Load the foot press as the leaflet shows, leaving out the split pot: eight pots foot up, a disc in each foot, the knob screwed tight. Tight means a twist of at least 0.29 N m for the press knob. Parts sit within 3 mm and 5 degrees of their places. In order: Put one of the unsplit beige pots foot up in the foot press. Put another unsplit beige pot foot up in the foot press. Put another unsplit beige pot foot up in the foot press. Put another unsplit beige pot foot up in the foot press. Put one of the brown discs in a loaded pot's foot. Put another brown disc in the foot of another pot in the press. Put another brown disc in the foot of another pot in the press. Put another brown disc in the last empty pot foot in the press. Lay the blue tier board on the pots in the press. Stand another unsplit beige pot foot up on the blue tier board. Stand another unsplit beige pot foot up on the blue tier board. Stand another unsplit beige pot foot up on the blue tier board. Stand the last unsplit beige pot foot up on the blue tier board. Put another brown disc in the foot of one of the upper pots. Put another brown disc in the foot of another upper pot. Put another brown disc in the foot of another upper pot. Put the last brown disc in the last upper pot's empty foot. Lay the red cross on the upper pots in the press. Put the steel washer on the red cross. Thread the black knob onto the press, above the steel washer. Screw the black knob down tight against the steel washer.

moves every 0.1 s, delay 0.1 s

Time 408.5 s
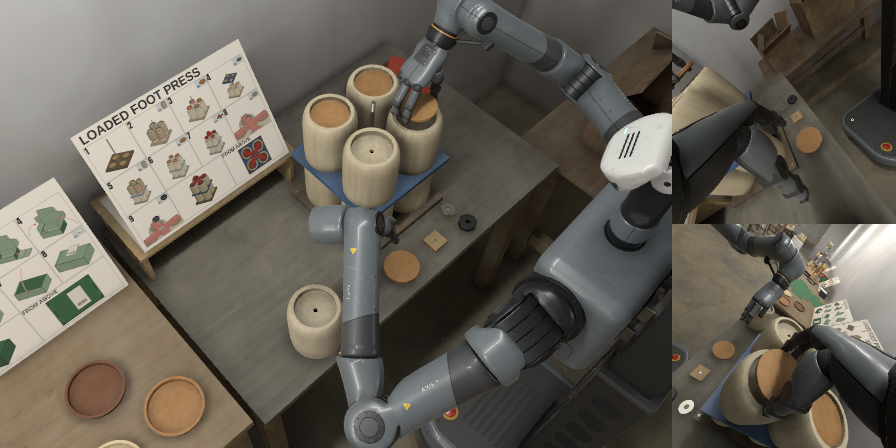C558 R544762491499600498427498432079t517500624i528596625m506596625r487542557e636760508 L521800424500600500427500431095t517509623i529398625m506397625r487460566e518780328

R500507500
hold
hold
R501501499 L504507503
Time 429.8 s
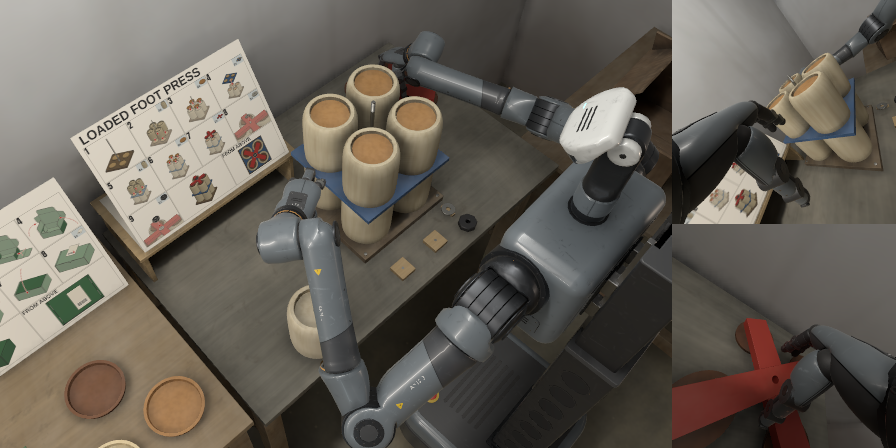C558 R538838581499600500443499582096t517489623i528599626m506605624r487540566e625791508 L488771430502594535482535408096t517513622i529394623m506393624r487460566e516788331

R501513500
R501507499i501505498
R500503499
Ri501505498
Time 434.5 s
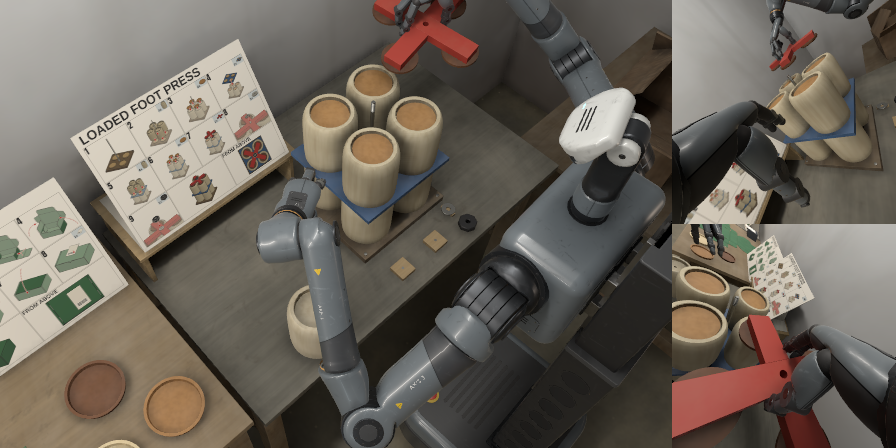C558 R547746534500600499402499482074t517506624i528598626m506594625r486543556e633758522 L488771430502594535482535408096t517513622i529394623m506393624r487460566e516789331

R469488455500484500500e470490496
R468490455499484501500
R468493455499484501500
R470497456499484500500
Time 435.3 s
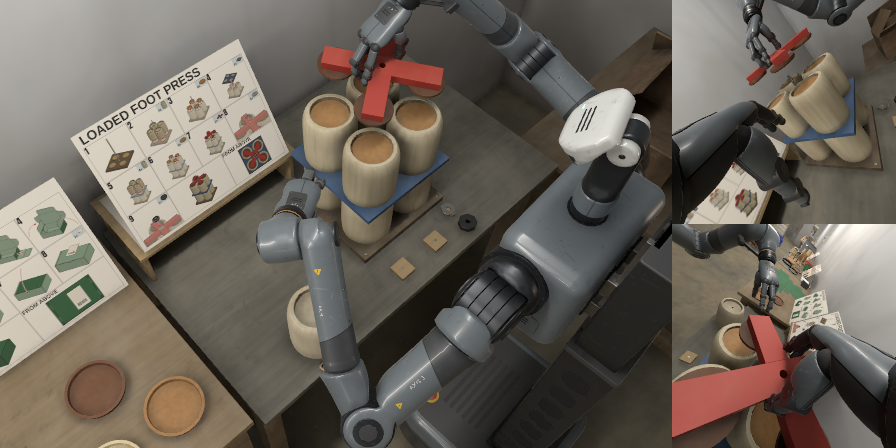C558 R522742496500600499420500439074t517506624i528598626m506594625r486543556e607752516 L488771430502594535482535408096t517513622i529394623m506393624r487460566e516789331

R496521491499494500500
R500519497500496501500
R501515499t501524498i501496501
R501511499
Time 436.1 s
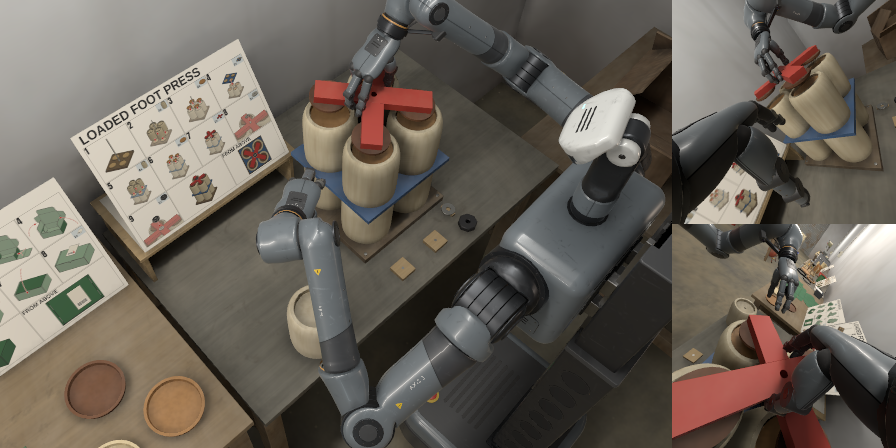C558 R519755491500600498427499431074t517506624i528598626m506594624r486543556e607760515 L488771430502594535482535408096t517513622i529394623m506393624r487460566e516789331

Ri501496501
Ri501496501
Ri501496501
Ri501496501
Ri501496501
Ri501496501
Ri501496501
Ri501496501
Ri501496501
Ri501496501
Ri501496501
Ri501496501
Ri501496501m499487500
Ri501496501m499487500
Rt501523498i501496501m499487499
Ri501496501m499486499
Ri501496501m499486499
Ri501496501m499486499
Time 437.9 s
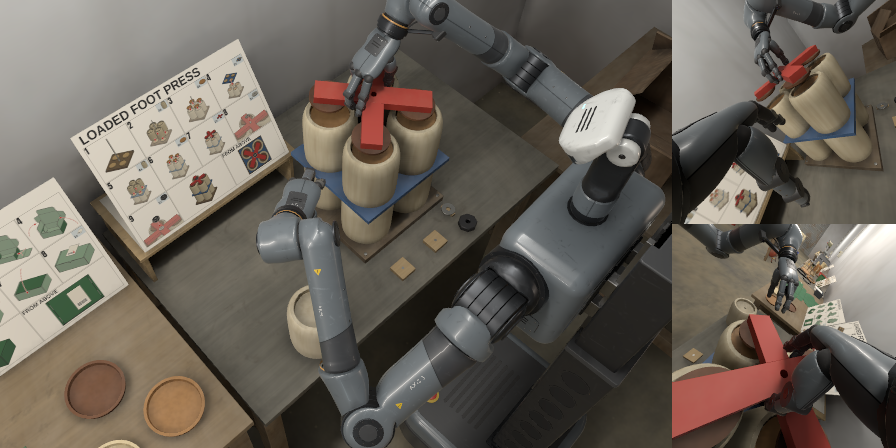C558 R519755491500600498427499431074t517506624i528599626m506595625r486543556e607760515 L488771430502594535482535408096t517513622i529394623m506393624r487460566e516789331

Ri501496501m499486499
Ri501496501m499486499
Ri501496501m499486499
Ri502496501m499486499
Ri502496501m499486499
Ri502496501m499486499
Ri502496501m499486499
Ri502496501m499486499
Ri502496501m499486499
Ri502496501m499486499
Ri502496501m499486499
Ri502496501m499486499
Ri502496501m499486499
Ri502496501m499486499
Ri502496501m499486499
Ri502497501m499486499
Ri502497501m499486499
Ri502497501m499486499
Ri502496501m499486499
Ri502496501m499486499
Ri502496501m499486499
Ri502496501m499486499
Ri502496501m499486499
Ri502496501m499486499
Ri502497501m499486499
Ri502497501m499486499
Ri502496501m499486499
Ri502496501m499486499
Ri502496501m499486499
Ri502496501m499486499
Ri502496501m499486499
Ri502496501m499486499
Ri502496501m499486499
Ri502496501m499486499
Ri502496501m499486499
Ri502496501m499486499
Ri502496501m499486499
Ri502496501m499486499
Ri502496501m499486499
Ri502496501m499486499
Ri502496501m499486499
Ri502496501m499486499
Ri502496501m499486499
Ri502496501m499486499
Ri502496501m499486499
Ri502496501m499486499
Ri502496501m499486499
Ri502496501m499486499
Ri502496501m499486499
Ri502496501m499486499
Ri502496501m499486499
Ri502496501m499486499
Ri502496501m499486499
Ri502496501m499486499
Ri502496501m499486499
Ri502496501m499486499
Ri502496501m499486499
Ri502496501m499486499
Ri502496501m499486499
Ri502496501m499486499
Ri502496501m499486499
Ri502496501m499486499
R501499499499500499500i502496501m499486499
R501499500498500499500i502496501m499486499
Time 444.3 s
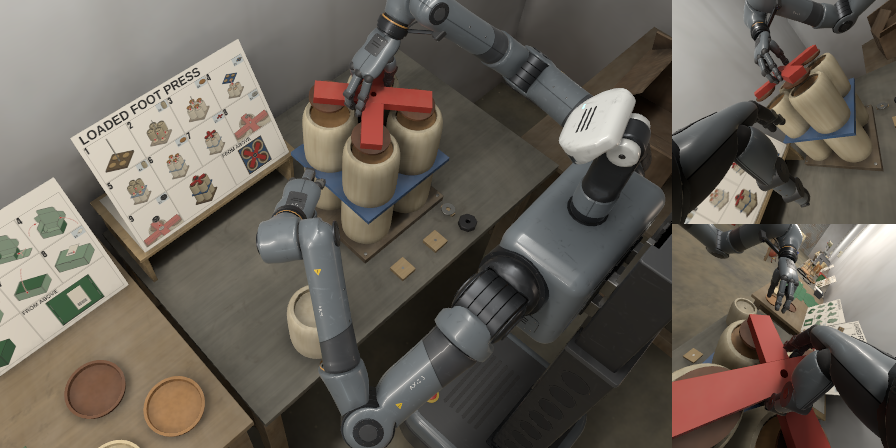C558 R519755491500600498427499431074t517507624i528599626m506595625r486543556e607760515 L488771430502594535482535408096t517513622i529394623m506393624r487460566e516789331

R500498500498500499500i502496501m499486499
R500499500498500499500i502496501m499486499
R501499500498500498500i502496501m499486499
R501499500498500498500i502496501m499486499
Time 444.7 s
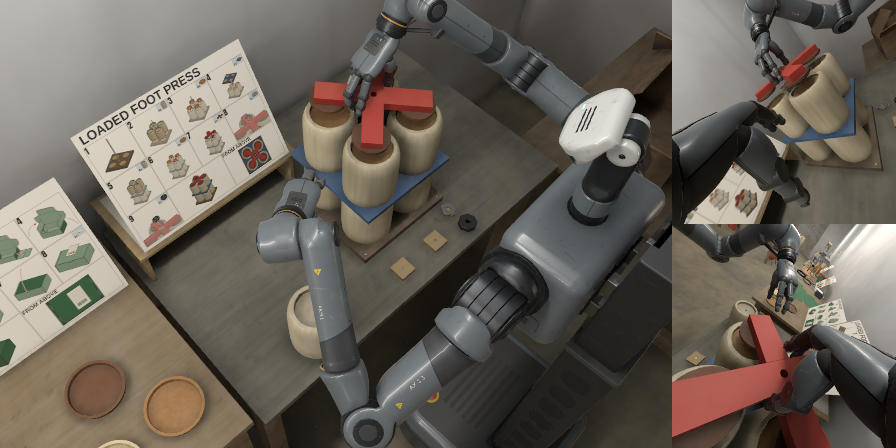C558 R519755491502600495427498431074t517507624i528599626m506595625r486543556e606760515 L488771430502594535482535408096t517513622i529394623m506393624r487460566e516789331

R500498500498500499500i502496501m499486499
R500499500498500499500i502496501m499486499
R501499500498499499500i502496501m499486499
R501499500498499499500i502496501m499486499
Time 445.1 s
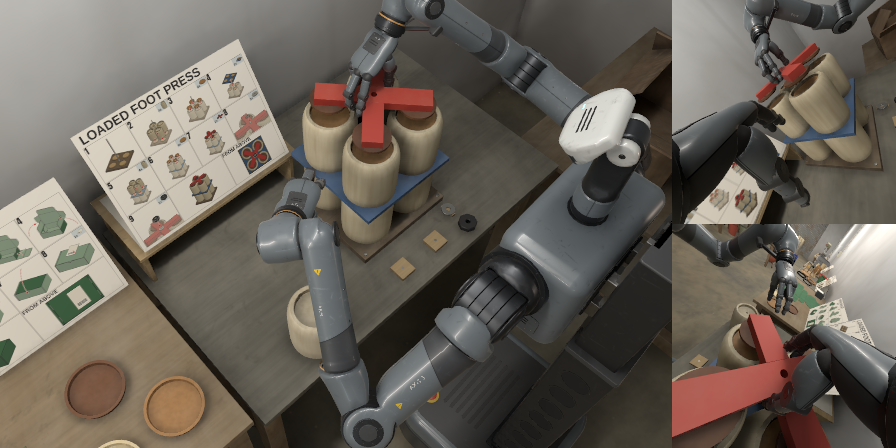C558 R520755491504600492427498431074t517507624i528599626m506595625r486543556e606760514 L488771430502594535482535408096t517513622i529394623m506393624r487460566e516789331

R500499500498500498500i502496501m499486499
R500499500498500498500i502496501m499486499
R501500500498500499500i502496501m499486499
R501500500498500499500i502496501m498486499
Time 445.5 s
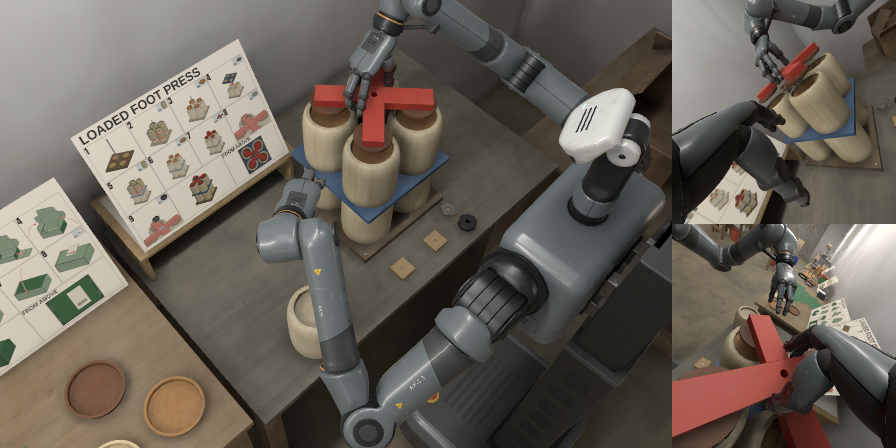C558 R520756491507599489428497431074t517507624i528599626m506595625r486543556e605759514 L488771430502594535482535408096t517513622i529394623m506393624r487460566e516789331

R501501500i502496501m498486499
R500502500i502496501m498486499
R500503500i502496501m498486499
R500503500i502496501m498486499
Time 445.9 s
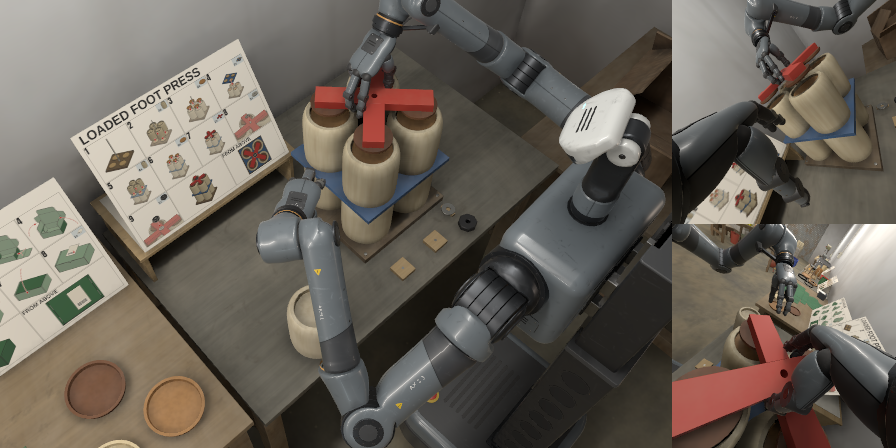C558 R520757491508599488428497431074t517507624i528599626m506595625r486543556e605760514 L488771430502594535482535408096t517513622i529394623m506393624r487460566e516789331

Ri502496501m498486499
R501500500i502496501m498486499
Ri502496501m498486499
Ri502496501m498486499
Ri502496501m498486499
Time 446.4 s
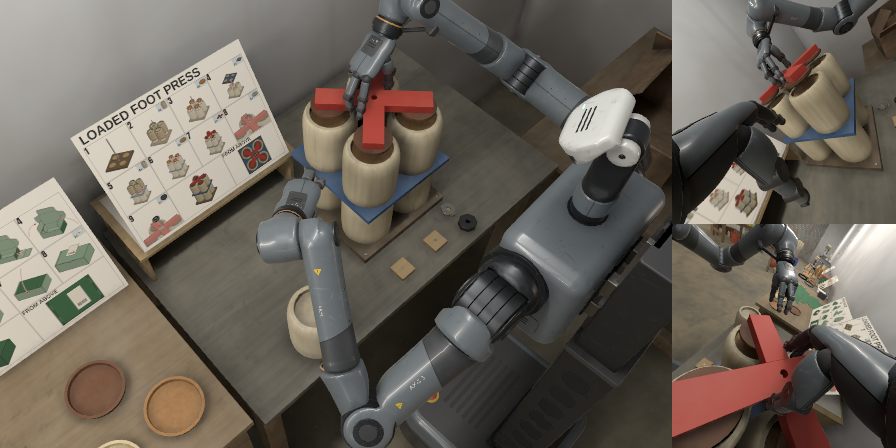C558 R520758491508599488428497431074t517507624i528599626m506595625r486543556e605761514 L488771430502594535482535408096t517513622i529394623m506393624r487460566e516789331

Ri502496501m498486500
Ri502496501m498486500
Ri502496501m498486499
Ri502496501m498485499
Ri502496501m498485499
Ri502496501m498485499
Ri502496501m498485499
Ri502496501m498485499
Ri502496501m498485499
Ri502496501m498485499
Ri502496501m498485499
Ri502496501m498485499
Ri502496501m498485499
Ri502496501m498485499
Ri502496501m498485499
Ri502496501m498485499
R500500499i502496501m498485499
R500504499i502496501m498485499
R500508500i502496501m498485499
R501510500i502496501m498485499
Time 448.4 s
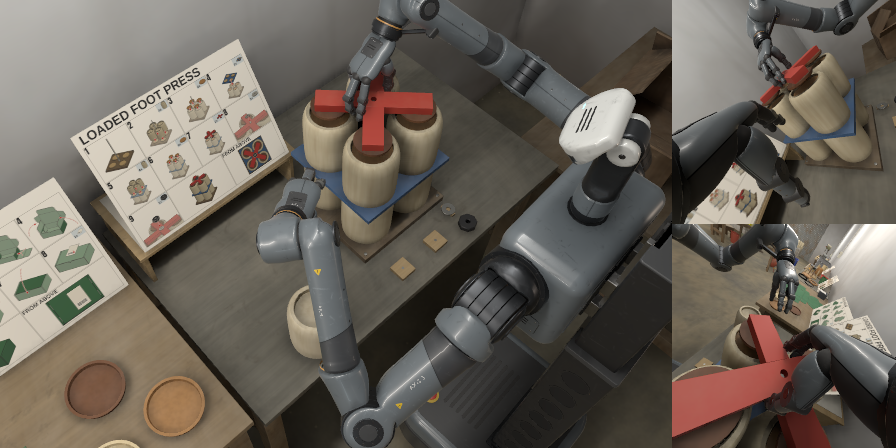C558 R520759491508599488428497431074t517507624i528599626m506595625r486543556e606762514 L488771430502594535482535408096t517513622i529394623m506393624r487460566e516789331

R501509500i502496501m498485499
R500507500i502496501m498485499
R500504500i502496501m498485499
R500503499i502496501m498485499
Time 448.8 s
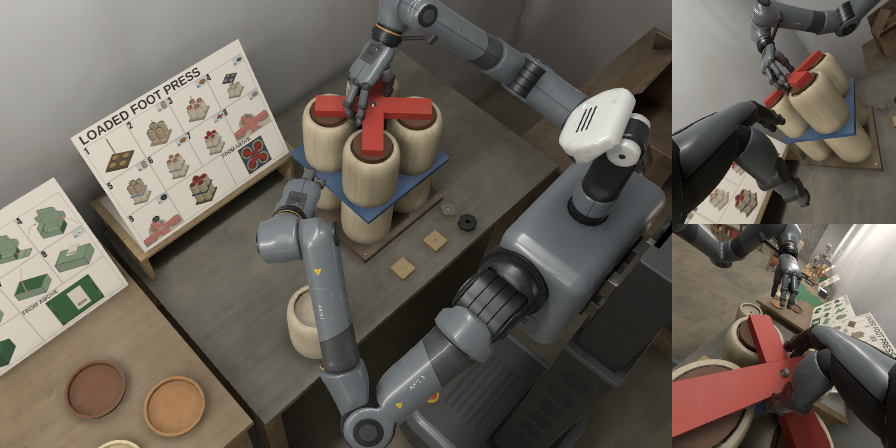C558 R520764491508599488428497431074t517507624i528599626m506595625r486543556e607764514 L488771430502594535482535408096t517513622i529394623m506393624r487460566e516789331

R500502499i502496501m498485499
R501501500i502496501m498485499
R501500500i502496501m498486499
Ri502496501m498486499
Rt502522499i502496501m498485499
Ri502496501m498485499
Ri502496501m498485499
Ri502496501m498485499
Ri502496501m498485499
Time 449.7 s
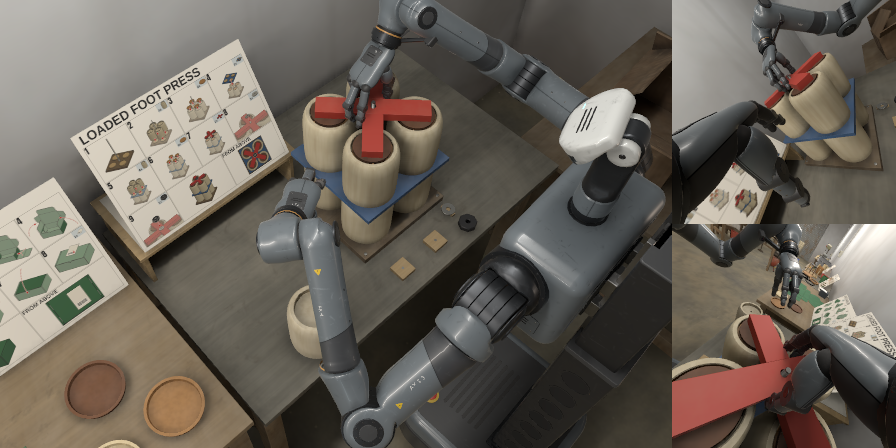C558 R520764491508599488428497431074t517507624i528599626m506595625r486543556e607765514 L488771430502594535482535408096t517513622i529394623m506393624r487460566e516789331

Ri502496501m498485499
Ri502496501m498485499
Ri502496501m498485499
Ri502496501m498485499
Ri502496501m498485499
Ri502496501m498485499
Ri502496501m498485499
Ri502496501m498485499
Ri502496501m498485499
Ri502496501m498485499
Ri502496501m498485499
Ri502496501m498485499
Ri502496501m498485499
Ri502496501m498485499
Ri502496501m498485499
Ri502496501m498485499
Ri502496501m498485499
Ri502496501m498485499
Rt501522498i502496501m498485499
Ri502496501m498485499
Ri502496501m498485499
Ri502496501m498485499
R500501500t501517499i502497501m499488500
Rt500507500i501499500m499495500
Rt500499500i500501500m500501500
Rt500499500m500501500
Rt500499500i500502499m500502500
Rt500499500i500503499m500502500
Rt500495500i500503499m500505500r500499501
Rt500484498i501505498m500510500r500499505
Rt500484498i501506498m500508500r500497506
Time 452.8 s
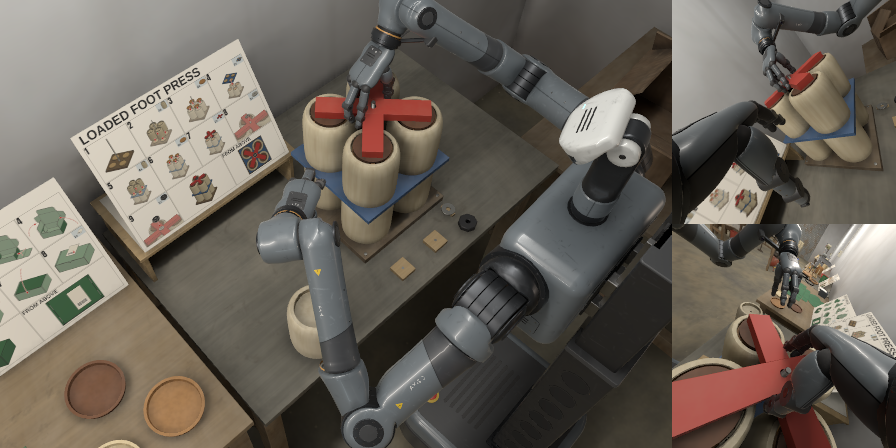C558 R520765491508599487428497431081t517503624i529601625m506600625r486543556e607765514 L488771430502594535482535408096t517513622i529394623m506393624r487460566e516789331

Rt500491499i501507498m500502500r500498507
Ri501506498r500499505
Ri500502499r500500504
Ri500499500m500499500
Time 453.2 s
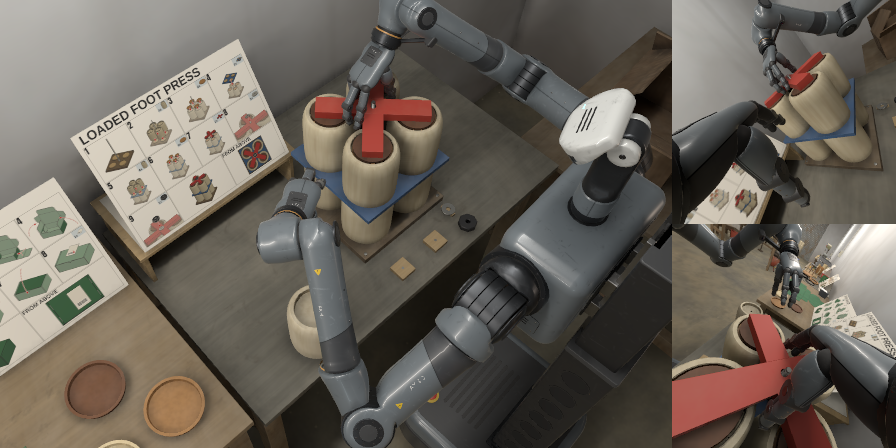C558 R520765491508599488428497431096t517489622i529606623m506606625r487540564e607765514 L488771430502594535482535408096t517513622i529394623m506393624r487460566e516789331

Ri500499500
Rr500500501
R500496500
R500491500i500499501
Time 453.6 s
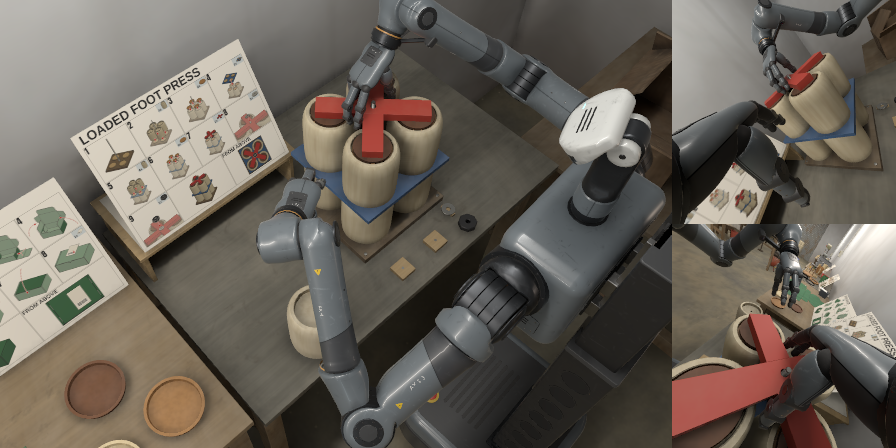C558 R520765491508599488428497431096t517489623i529606623m506605625r487540566e607765514 L488771430502594535482535408096t517513622i529394623m506393624r487460566e516789331

R500486499i500498501
R500483499
R501485500
R501489501
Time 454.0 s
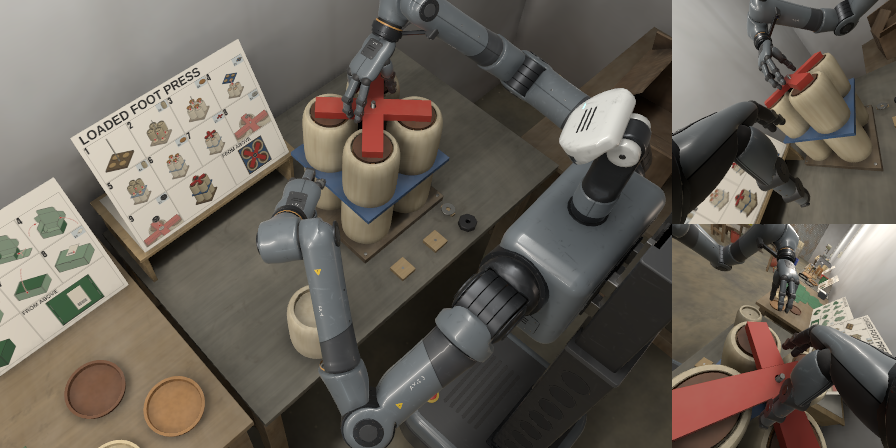C558 R520759491508599488428497431096t517489623i529605624m506605625r487540567e606762514 L488771430502594535482535408096t517513622i529394623m506393624r487460566e516789331

R500494501
R500497500
hold
hold
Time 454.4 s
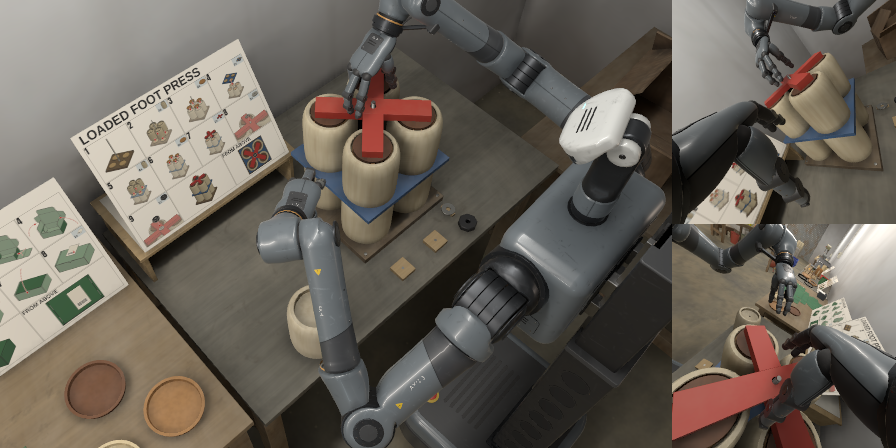C558 R520756491508599488428497431096t517489623i529604624m506605625r487540567e605760514 L488771430502594535482535408096t517513622i529394623m506393624r487460566e516789331

hold
R500500500
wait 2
Rm500498500
Rm500483498
Rt500499500m500456486
Rt500498500i500501500m500446462
Rm500461455
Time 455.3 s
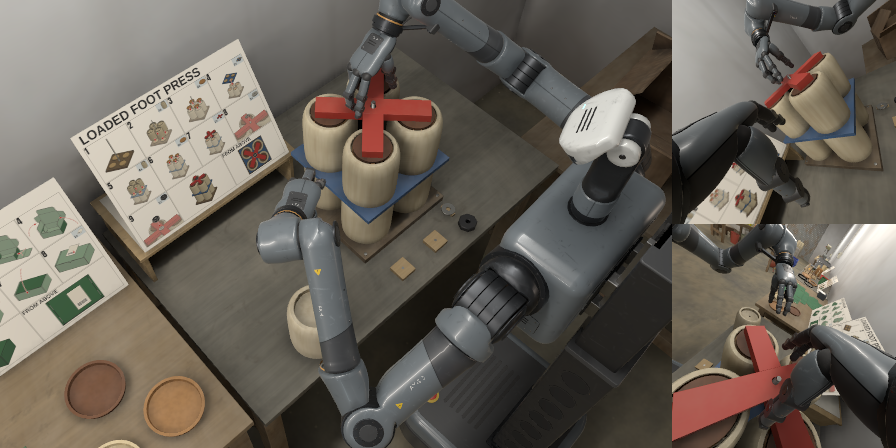C558 R520756491508599488428497431088t517489622i529604624m506583622r487540567e605760514 L488771430502594535482535408096t517513622i529394623m506393624r487460566e516789331

hold
Rt500499500
Rm500499495
hold
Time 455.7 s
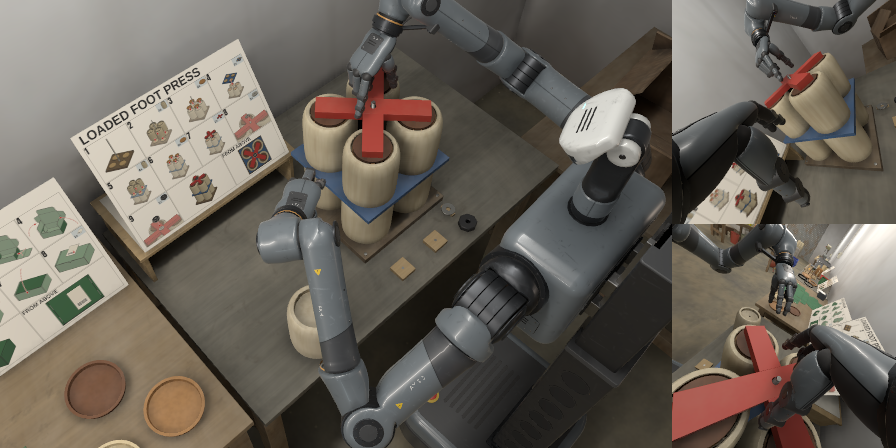C558 R520756491508599488428497431071t517487622i529605624m506545577r487540567e605760514 L488771430502594535482535408096t517513622i529394623m506393624r487460566e516789331

hold
hold
R506498505t500501500i500499500
R513495510t500506502i499493501
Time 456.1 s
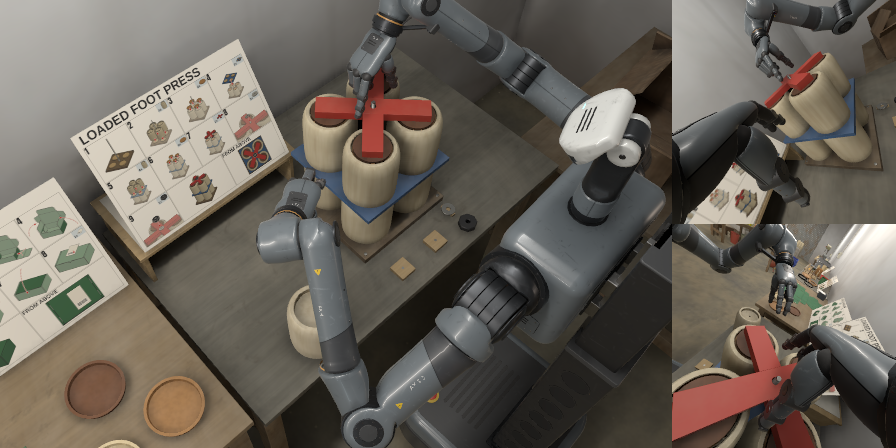C558 R520756491508599488428497431070t517487622i529605624m506544575r487540567e605760514 L488771430502594535482535408096t517513622i529394623m506393624r487460566e516789331

R522493517t500511502i499489501
R529492522t500515501i499491499e526494512
R535494528500500501500t500512500i500494498e535491515
R539497531501499501500t500509499i500493499e539490514
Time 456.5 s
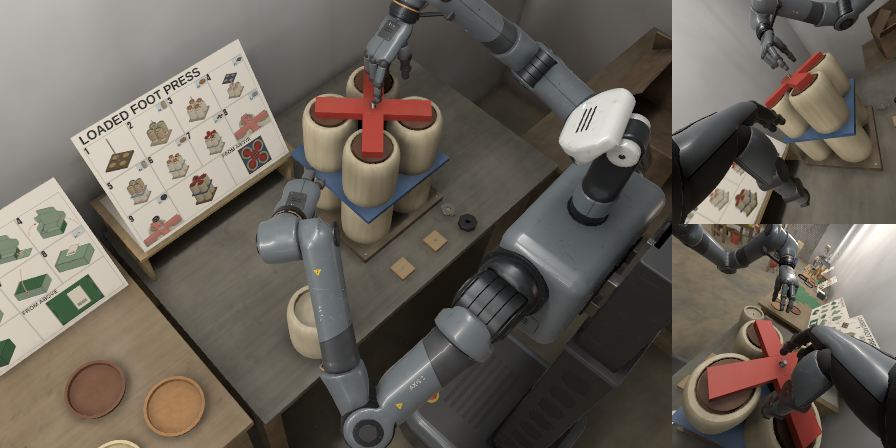C558 R530753499507599488428497431050t517501624i528591625m506544575r487540567e612759517 L488771430502594535482535408096t517513622i529394623m506393624r487460566e516789331

R540504532501497502500t500510500i499489500e542494511
R538511531502496504500t500504500i500495500
R534522529503496504500t500511500i499490500m500500498r500500498
R530531526503495504500t500503500i500497500m500499500r500501500
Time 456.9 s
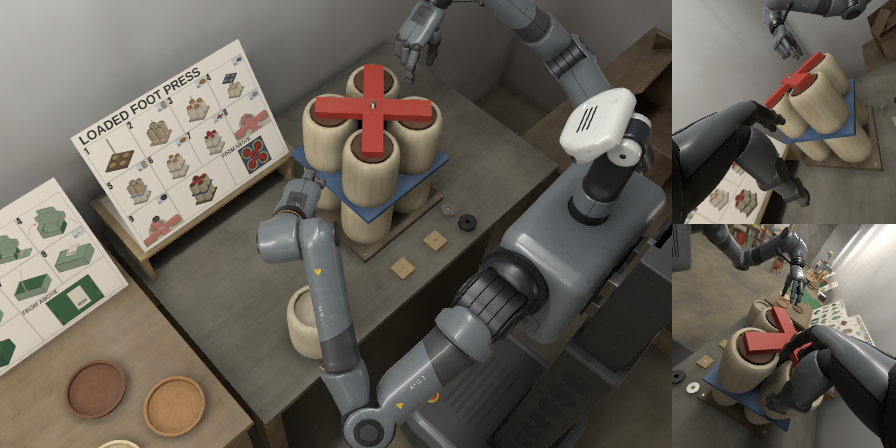C558 R546756513502600491431495428037t517510624i527582625m506544575r487540567e630758522 L488770430502594535482535408096t517513622i529394623m506393624r487460566e516789331

R525539522503495504500m500500501r500500501
R521544517503495504500t500503500i500494500m500500501r500500501
R521546511503495504500t500511499i499487498m500500497r500500497
R522546505503496504500t500499500i500501500m500500499r500500499
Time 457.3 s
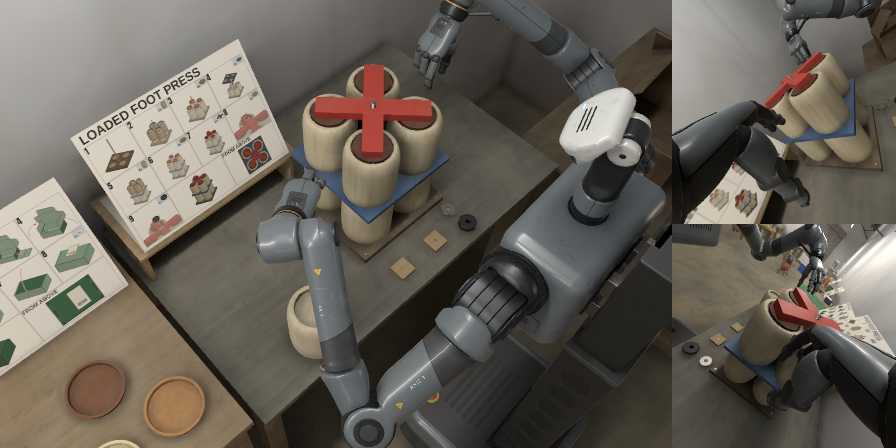C558 R556774522496600495436493423028t517515624i526575625m506544575r487540567e644767521 L488771430502594535482535408096t517513622i529394623m506393624r487460566e516789331

R523546498503496504500m500500501r500500501
R524545491503495504500
R525544485503495504500r500500501
R524542481503495504500i500501500
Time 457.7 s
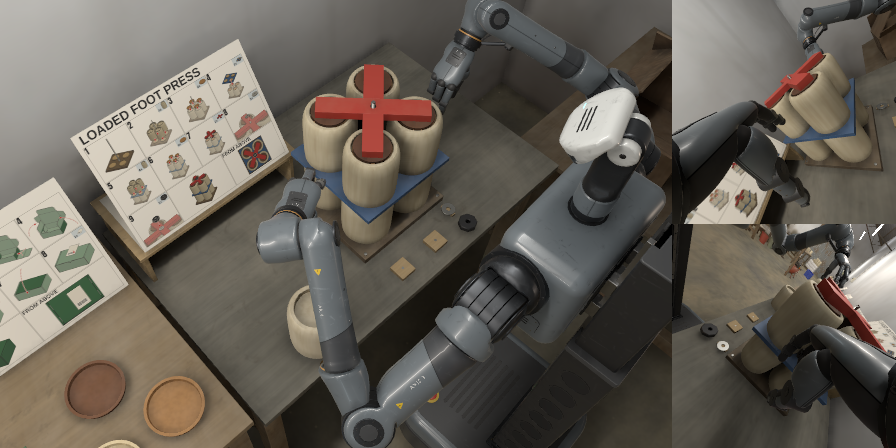C558 R566794521489599499442492419030t517514624i526578625m506544575r487540567e658777515 L488771430502594535482535408096t517513622i529394623m506393624r487460566e516789331

R524540477503495505500e534520475
R523539474503496505500
R520538470502496504500
R516538468502495504500
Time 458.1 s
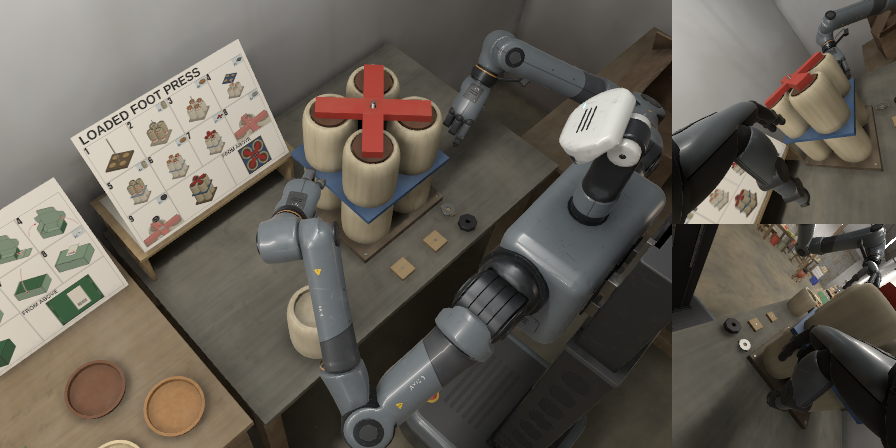C558 R576811511481598502448492415031t517513624i526579625m506544575r487540567e674785505 L488771430502594535482535408096t517513622i529394623m506393624r487460566e516789331

R510538466503495504500
R503537464503496504500
R496533464502496504500
R489528467501497503500
